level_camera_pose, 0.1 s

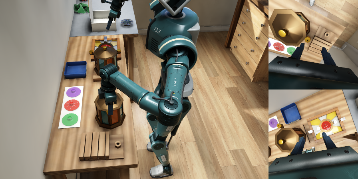R -166 764 1429, -39 92 2, 5 0 100, 60. L -116 824 752, -7 100 -2, 27 0 -96, 60. Base. Camera 1033, 0 69 73, 100 0 0
R459691607461592502505500600060 L471706438493600498527500404060 B500500500

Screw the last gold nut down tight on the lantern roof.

L472705435490599496558503419060
